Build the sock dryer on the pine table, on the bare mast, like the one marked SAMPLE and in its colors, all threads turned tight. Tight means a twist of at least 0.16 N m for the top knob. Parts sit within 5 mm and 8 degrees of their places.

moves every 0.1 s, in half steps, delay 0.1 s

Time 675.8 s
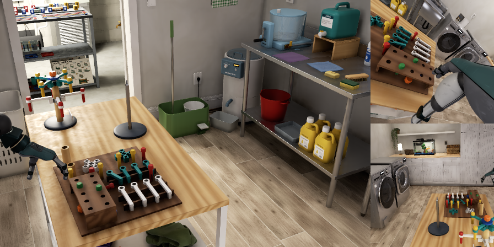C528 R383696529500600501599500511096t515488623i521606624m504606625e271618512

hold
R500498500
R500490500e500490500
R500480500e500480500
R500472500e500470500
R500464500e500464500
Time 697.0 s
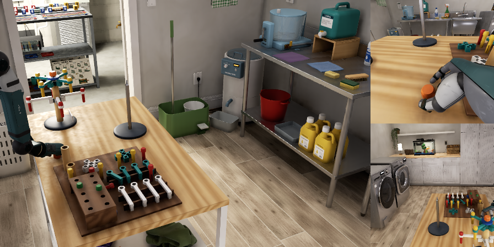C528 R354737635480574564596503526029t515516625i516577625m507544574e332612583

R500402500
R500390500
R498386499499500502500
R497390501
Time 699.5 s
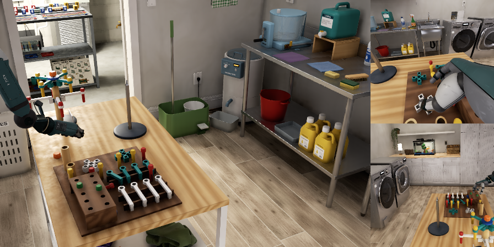C528 R392697594505574567599503488029t515516625i516577625m507544574e334577541

B490501419
B490501417
B490501415
B490501414
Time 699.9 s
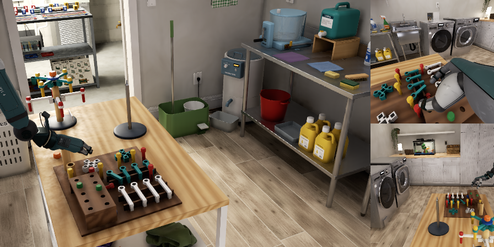C528 R406696561521574563594503465029t515516625i516577625m507544574e338576524

B490501413
B490501413
B489501413
B489501415
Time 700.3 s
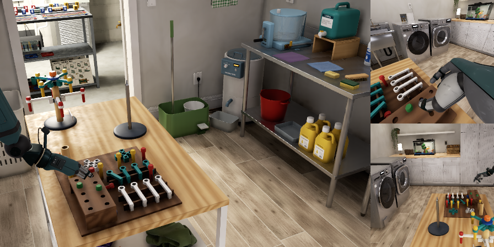C528 R413696524537574556582503442029t515516625i516577625m507544574e337576505

B490501418
B491501420
B491501423
B491501427
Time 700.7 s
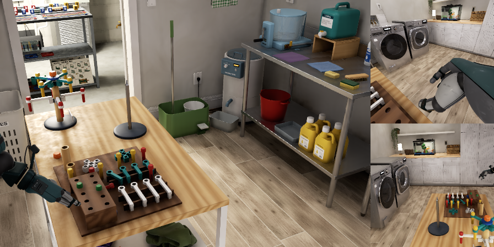C528 R411697489549574546566503425029t515516625i516577625m507544574e333576489

B492501433
B493501438
B494501443
B494501449
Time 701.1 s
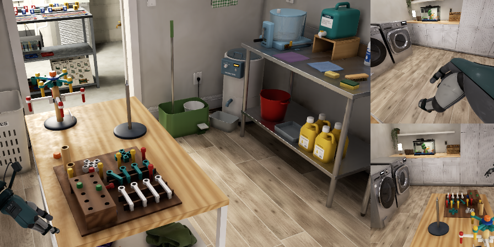C528 R403696463556574536551503414029t515516625i516577625m507544574e326576477

R500500500 B495501456
B495500463
B496500470
R500500500 B497500476
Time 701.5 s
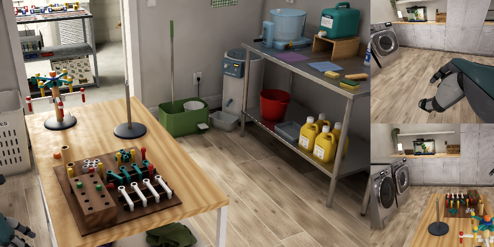C528 R396697448560574529541503409029t515516625i516577625m507544574e321577470

B499500484
R501500503 B500500492
B503500497
B509500497
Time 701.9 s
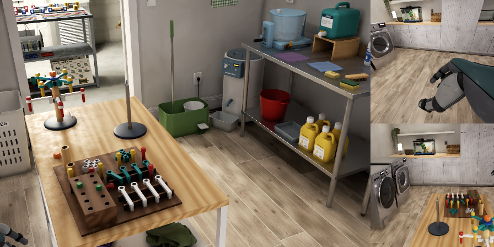C528 R394696444561574528538503408029t515516625i516577625m507544574e320577468

B519500494
B530500491
B540500488
B549500485
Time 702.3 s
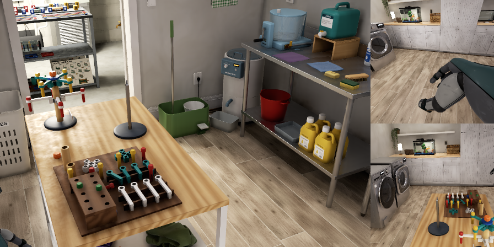C528 R401696434562574527537503407029t515516625i516577625m507544574e328577459

B556499483
B561499482
B566499482
B569499482
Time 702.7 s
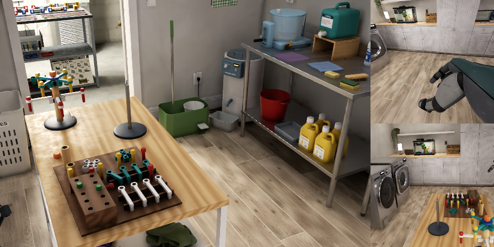C528 R416696410563574524532503405029t515516625i516577625m507544574e344577439

B571499481
B571499481
B570498481
B567498481
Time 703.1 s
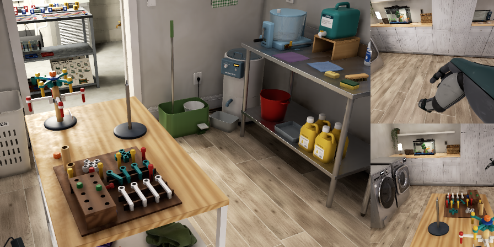C528 R432697380564574520527503404029t515516625i516577625m507544574e362577413

B563499484
B557499487
B550499488
B542499489
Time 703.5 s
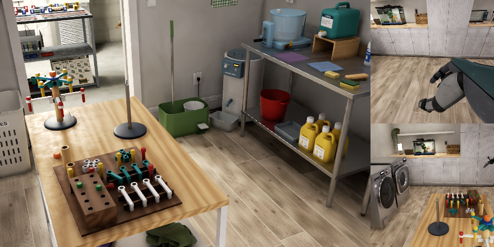C528 R444697355565574517522503403029t515516625i516577625m507544574e375577392

B533499493
B523500495
B513500498
B506500501
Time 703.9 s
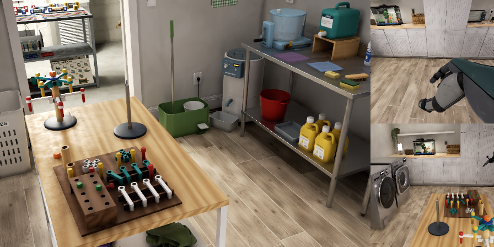C528 R449697345565574516521503402029t515516625i516577625m507544574e381577382

B506500508
B511500520
B519500531
R503502499500500500500 B526501541
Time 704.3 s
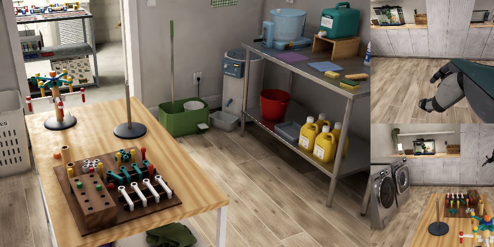C528 R456696348564574519525503403029t515516625i516577625m507544574e386577382

B532501551
R502500501 B537502559
B542502565
B546503572
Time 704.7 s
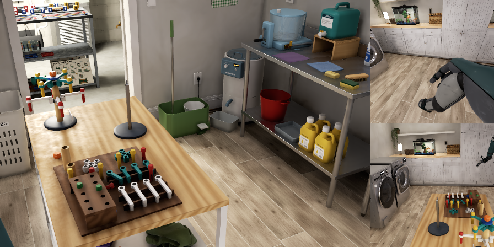C528 R477696360560574530541503409029t515516625i516577625m507544574e403577382

R502500501 B549503577
B551504581
B552504581
B553504582
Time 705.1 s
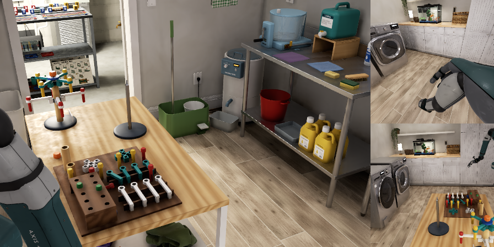C528 R504696382552574543561503421029t515516625i516577625m507544574e426577386

B553504580
B551504579
B548503575
B544503569
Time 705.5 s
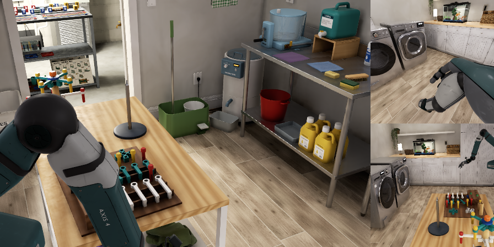C528 R525696410540574554578503437029t515516625i516577625m507544574e448577396

B541503563
B536502556
B530502545
R499500498 B523501536
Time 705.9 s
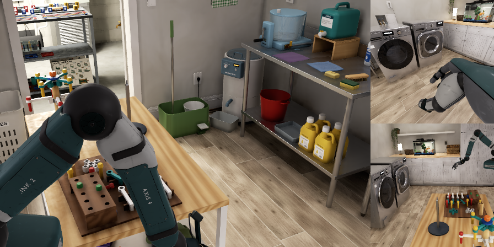C528 R536697433531574560587503451029t515516625i516577625m507544574e462577406

B517501526
B511501516
R499500498
B503501502
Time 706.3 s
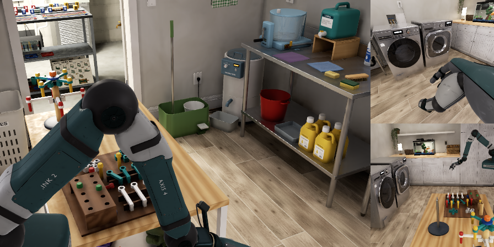C528 R539697440528574561589503455029t515516625i516577625m507544574e467577409

R497498499 B506501503
B511501506
B516501508
B520501509
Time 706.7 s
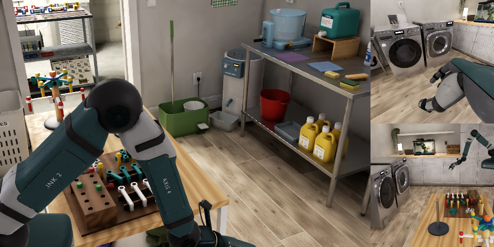C528 R542696442527574562590503457029t515516625i516577625m507544574e471577411

B525501509
B529501510
B533501512
B537501514
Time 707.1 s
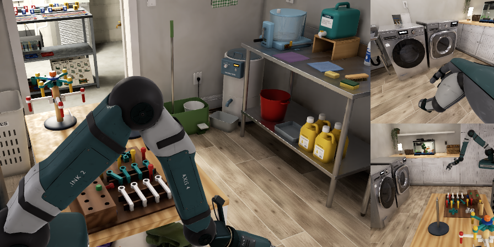C528 R552696448524574563592503461029t515516625i516577625m507544574e482577414

B540501516
B544501518
B548501520
B552501521
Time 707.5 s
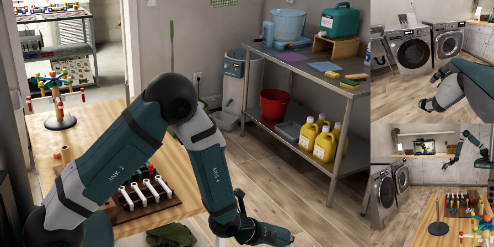C528 R566696458520574564594503466029t515516625i516577625m507544574e498577419

B555501523
B558501525
B561501527
R500500502 B563501529
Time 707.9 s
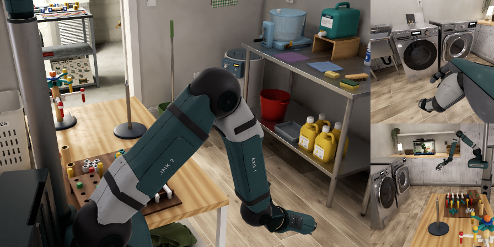C528 R585696472515574565596503474029t515516625i516577625m507544574e520577428

B565501530
B569502532
B571502534
B572502534
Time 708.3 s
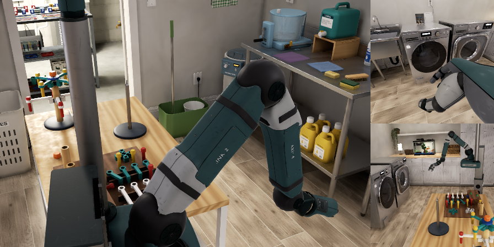C528 R605696490509574567599503483029t515516625i516577625m507544574e545577441

B574502535
B576502536
B576503537
B577503537
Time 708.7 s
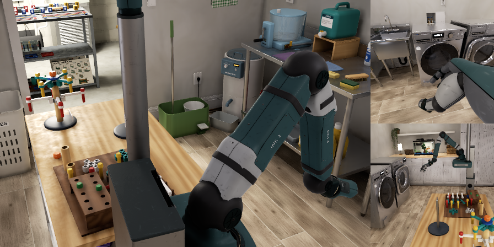C528 R625696513502574567600503493029t515516625i516577625m507544574e571577457

B578503537
B579503536
B578503537
B578503536
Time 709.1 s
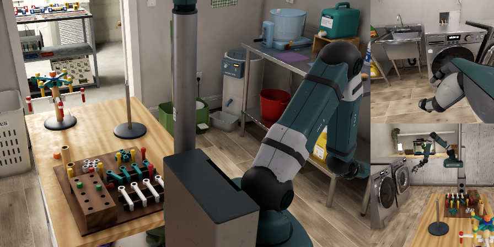C528 R644697539494574567600503505029t515516625i516577625m507544574e596577477

B577503536
B577503536
B576503535
B575502534
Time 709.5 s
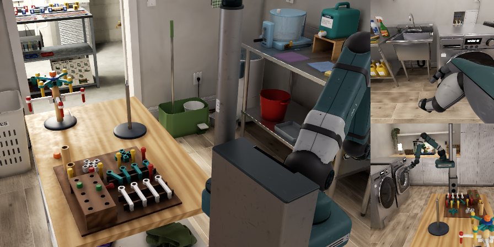C528 R659696566487574566599503516029t515516625i516577625m507544574e618577500

B574502533
B572502533
B570502533
B568502532
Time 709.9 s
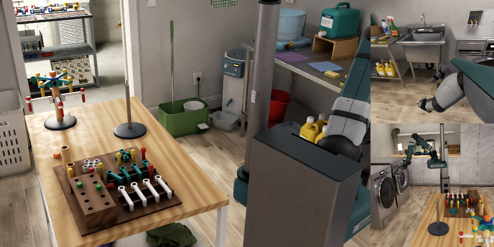C528 R671696593481574564597503525029t515516625i516577625m507544574e636577523

B566502531
B563502530
B561502528
B558502526
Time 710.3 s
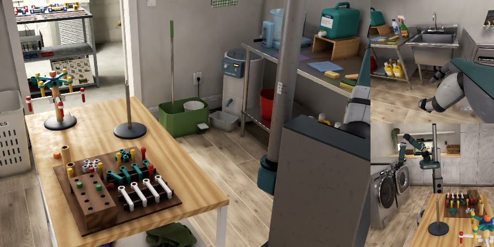C528 R678696618475574562594503534029t515516625i516577625m507544574e651577545

B554501524
B551501523
B547501522
B544501521
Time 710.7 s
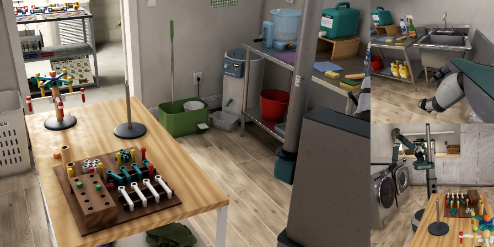C528 R683696638470574560591503541029t515516625i516577625m507544574e661577563

B540501518
R501500498 B537501516
B532501514
B528500511
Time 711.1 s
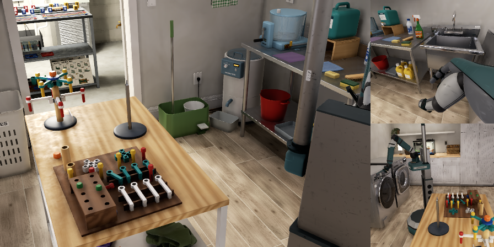C528 R686697653467574559589503545029t515516625i516577625m507544574e667577577

B524500509
B520500508
B515500508
B511500506
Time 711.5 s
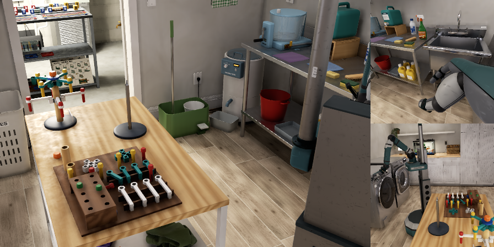C528 R688697661466574558588503547029t515516625i516577625m507544574e671577585

B506500505
hold
hold
B500500500
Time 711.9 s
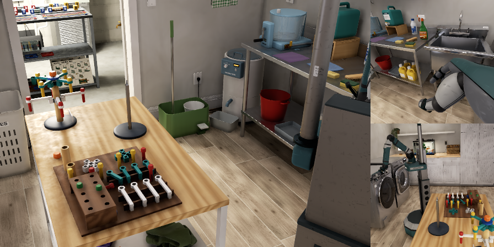C528 R688697662466574558588503548029t515516625i516577625m507544574e671577586

B503500505
B510500518
B520501536
R498502503 B528501550
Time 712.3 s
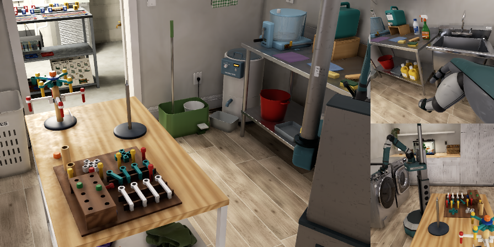C528 R682696668463574556585503553029t515516625i516577625m507544574e670577591

B534502559
B538502566
B539502569
R499500501 B537502566
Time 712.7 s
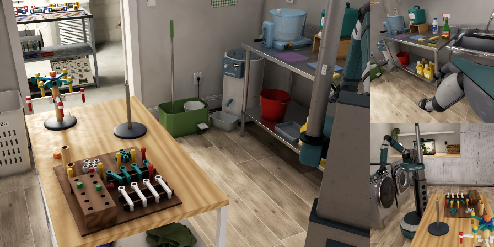C528 R660697686453574548574503568029t515516625i516577625m507544574e663577608

B532502560
B526501548
R500498497 B518501532
B508500516
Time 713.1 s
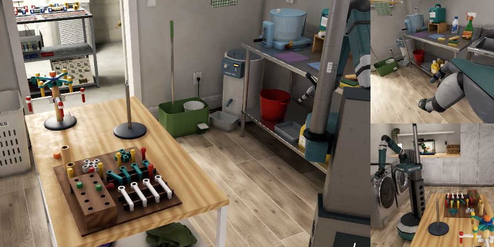C528 R642697696446574540563503578029t515516625i516577625m507544574e656577619

R503498498 B503500507
B504500509
B509500516
B513501523
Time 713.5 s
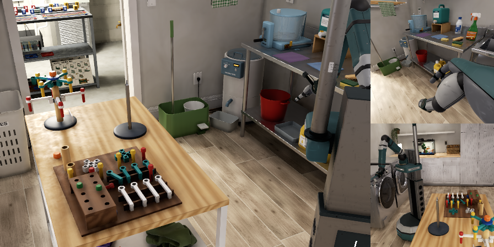C528 R638696698445574539561503579029t515516625i516577625m507544574e654577621

B518501529
B522501534
R498500501 B526501539
B530501545
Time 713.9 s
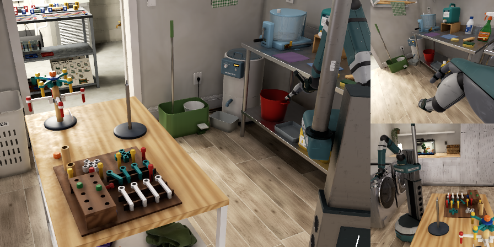C528 R625696704442574533553503585029t515516625i516577625m507544574e648577630

B533502551
B536502557
R499500498 B540502562
B543503566
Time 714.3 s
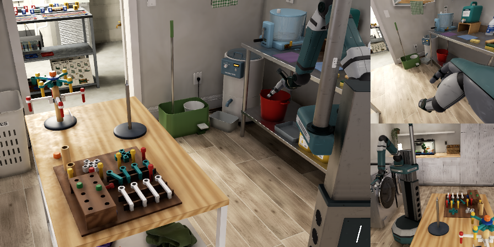C528 R601696711437574523538503592029t515516625i516577625m507544574e637577642

R498502501 B545503572
B547503575
B549504577
B552504582
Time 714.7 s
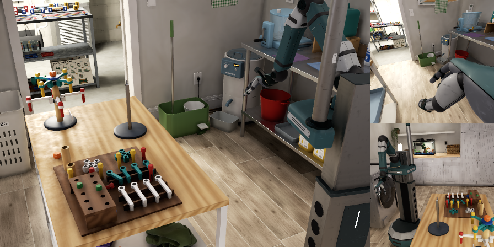C528 R568697715433574509517503599029t515516625i516577625m507544574e618577655

B553504583
R498500500 B554504584
B554505587
B555505587
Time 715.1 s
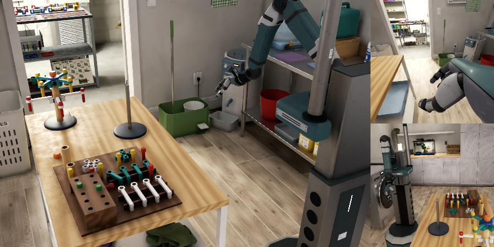C528 R531697710433574492492503600029t515516625i516577625m507544574e594577665

B555505587
B555505586
B554505585
B553505583
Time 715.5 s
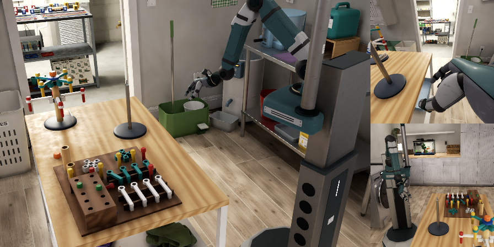C528 R495697696438574475466503594029t515516625i516577625m507544574e568577668

B552505581
B551505579
B549504575
B546504570
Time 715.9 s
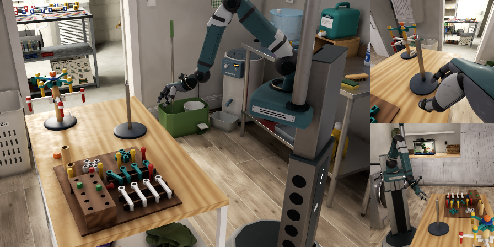C528 R466697675445574461445503583029t515516625i516577625m507544574e544577665

B543504566
B541503562
B538503555
R501500501 B535503550
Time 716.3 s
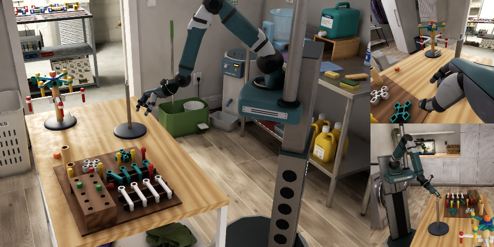C528 R447697653454574451429503571029t515516625i516577625m507544574e525577658

B531502545
B527502537
R500498500 B523502531
B520501526
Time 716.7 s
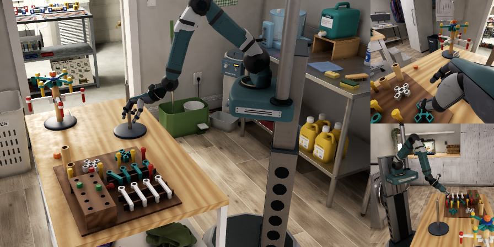C528 R437697635461574445421503561029t515516625i516577625m507544574e513577652

B516501520
R501500502 B511501515
B507501510
hold
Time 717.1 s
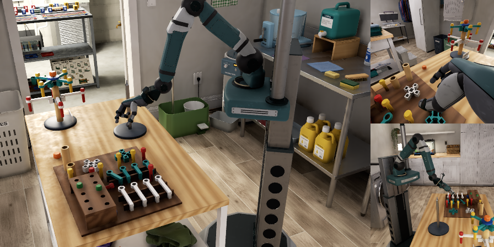C528 R432697629464574443418503557029t515516625i516577625m507544574e508577649

R501500502
hold
hold
hold
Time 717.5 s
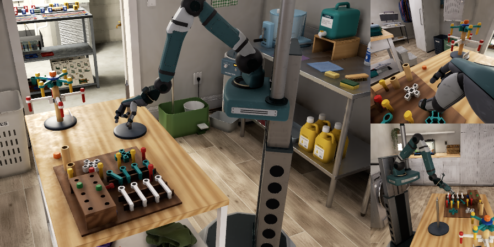C528 R433697630464574444418503557029t515516625i516577625m507544574e508577649

hold
hold
hold
hold
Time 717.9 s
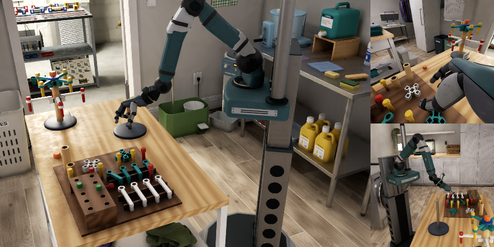C528 R433697629464574443418503557029t515516625i516577625m507544574e508577649

B500500500 E501501
E516509
E542522
E568536
E577541
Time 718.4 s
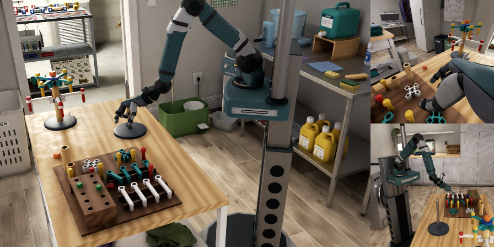C528 R433697629464574443418503557029t515516625i516577625m507544574e508577649

E562533
hold
hold
hold
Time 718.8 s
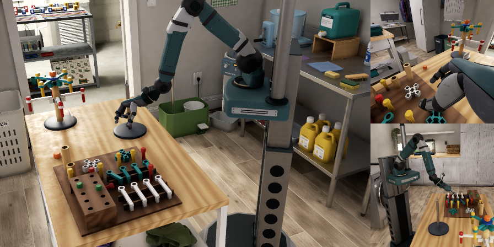C528 R433697629464574443418503557029t515516625i516577625m507544574e508577649

hold
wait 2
R496500499t500499500i500502500
R476504492
R449510484500498500500
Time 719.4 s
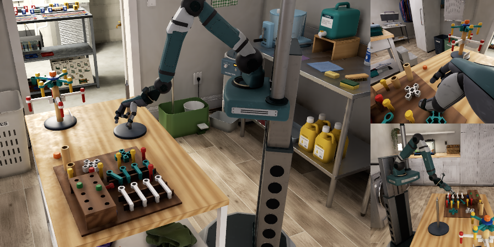C528 R432697629464574443418503557030t515516625i516578625m507544574e507578649

R417518473502496502500
R395522467502496502500
R383522464500496502500
R380522463500496502500
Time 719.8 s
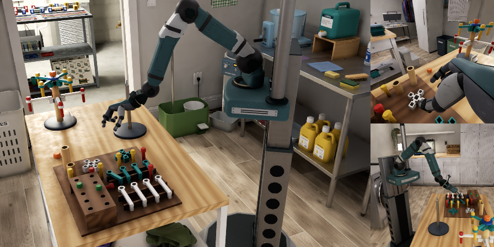C528 R414701623465574443416502554031t515515625i516578625m507544574e499588646

R381524465502496502500
R385526466502496502500
R389526467
R398528470501498504500
